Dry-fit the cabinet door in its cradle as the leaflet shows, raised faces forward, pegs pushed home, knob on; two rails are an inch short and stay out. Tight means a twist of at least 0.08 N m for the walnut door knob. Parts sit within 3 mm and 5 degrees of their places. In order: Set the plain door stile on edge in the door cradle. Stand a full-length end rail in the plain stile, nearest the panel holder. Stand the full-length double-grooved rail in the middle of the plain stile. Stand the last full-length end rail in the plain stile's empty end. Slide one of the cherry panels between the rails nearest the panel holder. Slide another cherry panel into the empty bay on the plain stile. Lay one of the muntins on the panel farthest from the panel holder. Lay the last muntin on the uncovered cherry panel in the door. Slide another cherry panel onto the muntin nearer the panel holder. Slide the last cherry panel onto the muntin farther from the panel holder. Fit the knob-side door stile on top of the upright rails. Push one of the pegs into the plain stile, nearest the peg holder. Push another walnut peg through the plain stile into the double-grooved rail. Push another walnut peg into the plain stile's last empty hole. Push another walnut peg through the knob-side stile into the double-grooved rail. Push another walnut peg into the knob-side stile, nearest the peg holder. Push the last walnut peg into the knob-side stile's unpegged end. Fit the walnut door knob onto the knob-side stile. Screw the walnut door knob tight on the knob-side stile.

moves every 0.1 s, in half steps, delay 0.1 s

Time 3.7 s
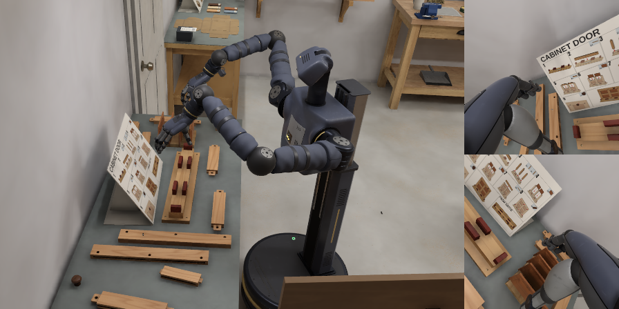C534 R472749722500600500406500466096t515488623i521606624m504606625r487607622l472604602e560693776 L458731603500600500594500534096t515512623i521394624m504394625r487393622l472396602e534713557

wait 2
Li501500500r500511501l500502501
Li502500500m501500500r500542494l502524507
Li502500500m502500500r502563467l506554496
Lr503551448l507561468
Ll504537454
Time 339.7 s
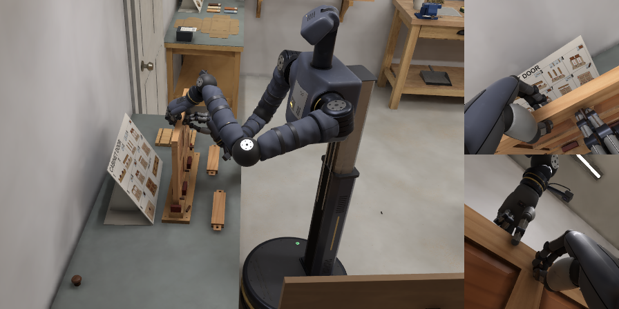C534 R468734650401489501511401500000t515541624i524557625m506551625r490543556l478542551e549763723 L460726635500599517600501498018t516470624i524438626m506437626r490457556l478459551e522706559

Rt500499500i501501500m500502500
Rt500497500i500502500m500504501
Rt500496499i500503499m500505500
Rt500491500i500507500m500511501r500499502l500499501
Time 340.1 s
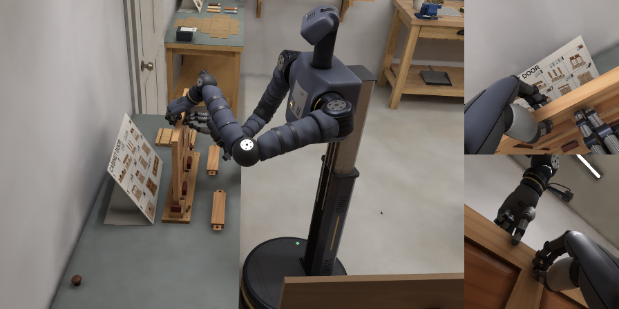C534 R467734650401489501511401500003t515539624i525560626m506555625r490543556l478542551e548763723 L460726635500599517600500497018t515470624i524438626m506437626r490457556l478459551e522706559

Rt500486500i500510499m500515500r500498505l500499504
Rt500485501i499506500m500510501r500499504l500499503
Rt500487501i499502500m500504501r500497504l501499505
Rt500490500i499499500r500498504l501499504
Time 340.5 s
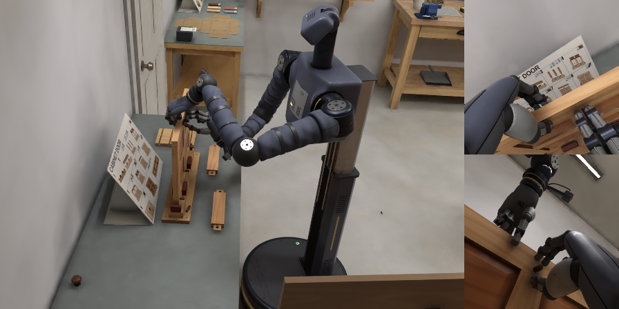C534 R468734650401489501511401500026t515527624i524568625m506567625r490541561l478540555e549763723 L460726635500599517600501498018t516470624i524438626m506437626r490457556l478459551e522706559

Rt500492501m500499500l501499504
Rt500494501i500499500r500500502l500500502
R508504501t500496501r500500502l500500502
R529508504500502498500t500498501l500500501
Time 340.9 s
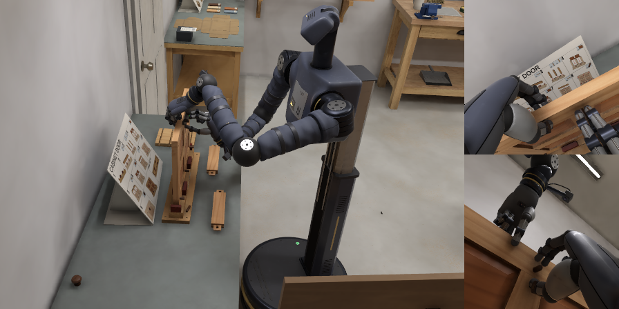C534 R468734651401489501511401500031t515521624i524567625m506566625r490540564l479539559e549763723 L460726635500599517600500497018t515470624i524438626m506437626r490457556l478459551e522706559

R536512518503508492500t500503501
R529518535506516481500t500506500r500501501
R521526552507522473500t500506500
R521534568510530465500
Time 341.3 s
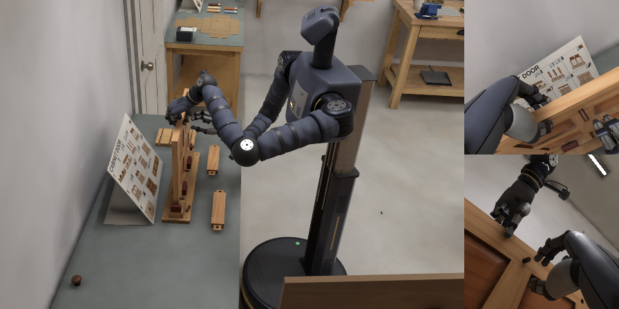C534 R475739658401502511497400496026t515525625i524566625m506566625r490540566l479539560e559764727 L460726635500599517600500497018t515470624i524438626m506437626r490457556l478459551e522706559

R520540578511534460500
R518542582511534456500
R515542585510532454500
R511542585510530454500e542494515
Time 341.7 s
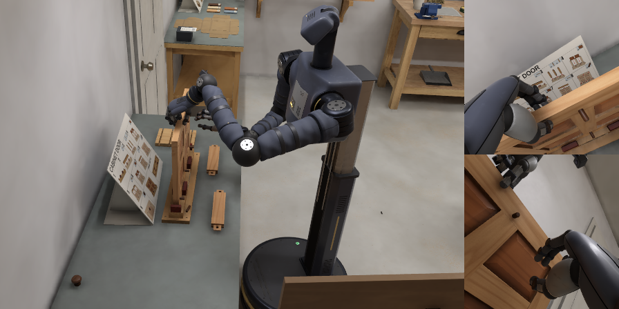C534 R479749677412532536463407492024t515527625i524566625m506566625r490540566l479539560e573763731 L460726635500598517600500497018t516470624i524438626m506437626r490457556l478459551e522706559

R505542586508530453500e530492512
R501542589508528451500e523492509
R501542591506524451500e516492512
R502540593502522449500e506492517
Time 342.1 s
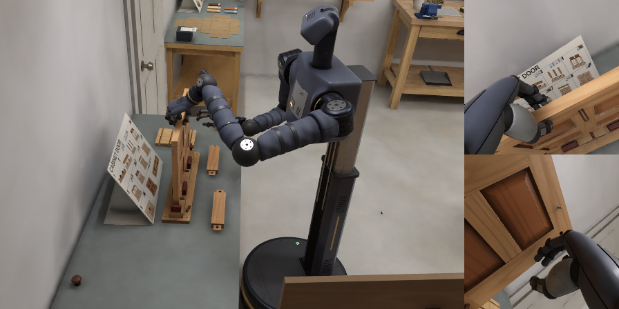C534 R480760698438557555431427497024t515527625i524566625m506566625r490540566l479539560e578761735 L460726635500598517600500497018t516470624i524438626m506437626r490457556l478459551e522706559

R500538595498522450500e495488523
R500536595496518450500
R502534596492514451500
R506530596486512455500
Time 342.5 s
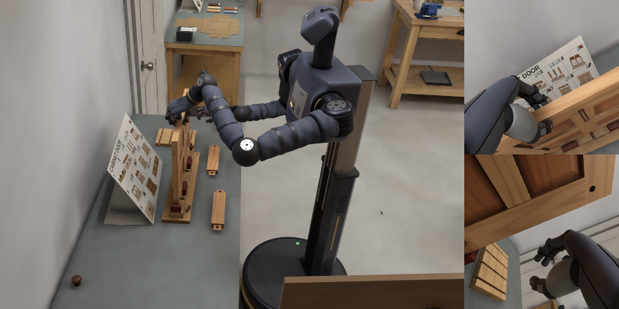C534 R481769720472576559410459510024t515527625i524566625m506566625r490540566l479539560e577757741 L460726635500598517600500497018t516470624i524438626m506437626r490457556l478459551e522706559

R509526588483510462500
R511520573484506470500e503470542
R511512559485504478500e507470537
R512508545488502483500
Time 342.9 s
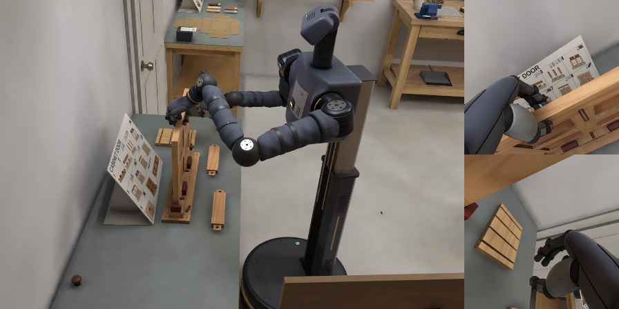C534 R484774736494586550403483518024t515527625i524566625m506566625r490540566l479539560e578751750 L460726635500599517600500497018t515470624i524438626m506437626r490457556l478459551e522706559

R512512547486502486500
R518518564482502484500
R522522582476500483500
R528526593472500485500
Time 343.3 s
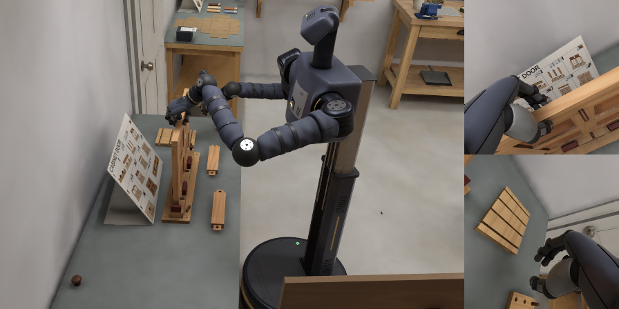C534 R488778750506593538402498520024t515527625i524566625m506566625r490540566l479539560e584744756 L460726635500598517600500497018t516470624i524438626m506437626r490457556l478459551e522706559

R530530597468500490500
R530534597469498496500
R526538595474498501500
R524544596477500507500
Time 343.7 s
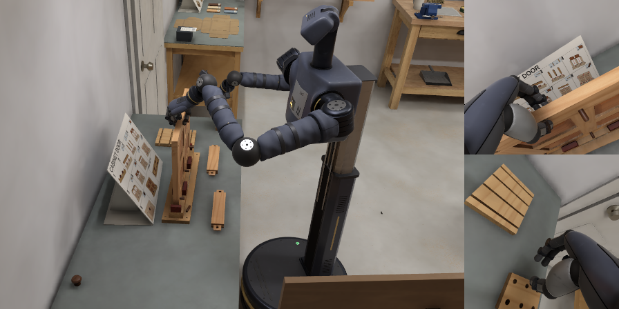C534 R494786770510598516402507518024t515527625i524566625m506566625r490540566l479539560e593737759 L460726635500598517600500497018t515470624i524438626m506437626r490457556l478459551e522706559

R521546590479500511500
R518544580483500512500
R514534565489502509500
R512526547493502507500
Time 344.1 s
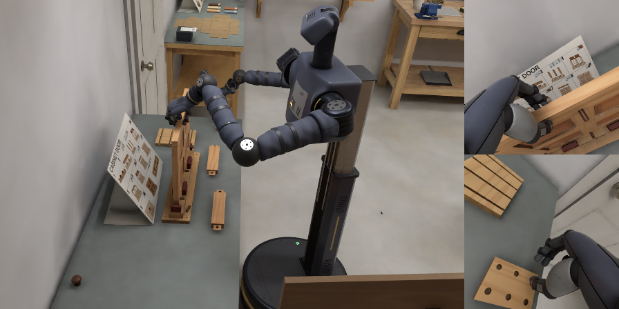C534 R498795788503600503402502518024t515527625i524566625m506566625r490540566l479539560e595735760 L460726635500599517600500497018t515470624i524438626m506437626r490457556l478459551e522706559

R506516530495500505500
R503506512498500502500
hold
hold
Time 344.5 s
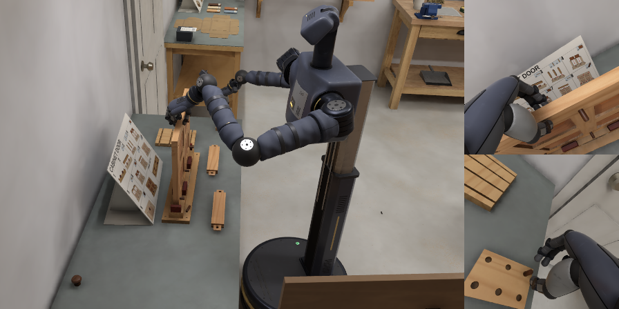C534 R498797792500600501402500518024t515527625i524566625m506566625r490540566l479539560e595736760 L460726635500599517600500497018t515470624i524438626m506437626r490457556l478459551e522706559

hold
hold
R500500498
hold
R500500498
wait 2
R500520500
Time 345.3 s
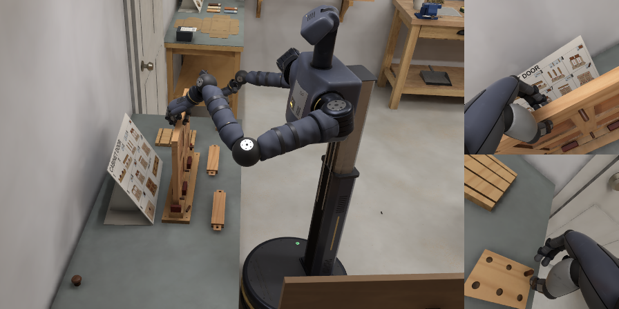C534 R498797791501600501402500518024t515527625i524566625m506566625r490540566l479539560e595736760 L460726635500599517600500497018t515470624i524438626m506437626r490457556l478459551e522706559

R502538502498500500500
R502538502
R500526500
R502514498
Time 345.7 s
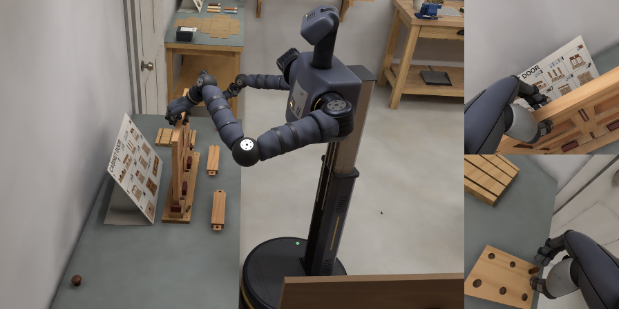C534 R498804792500600500402501518024t515527625i524566625m506566625r490540566l479539560e593738759 L460726635500599517600500497018t515470624i524438626m506437626r490457556l478459551e522706559

hold
hold
hold
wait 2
R498498502
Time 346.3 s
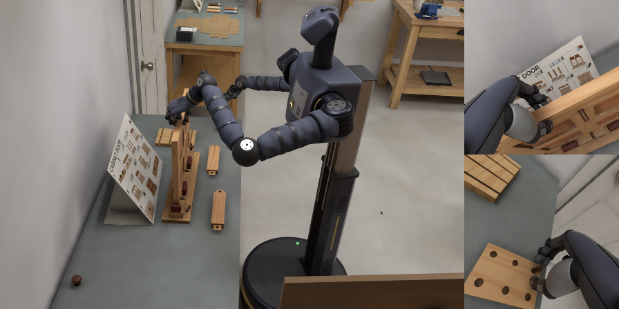C534 R499805792500600500402500518024t515527625i524566625m506566625r490540566l479539560e593738758 L460726635500599517600500497018t515470624i524438626m506437626r490457556l478459551e522706559

hold
R500498500
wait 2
Rt500505500i500496500m500496500
Ri500495500m500495500
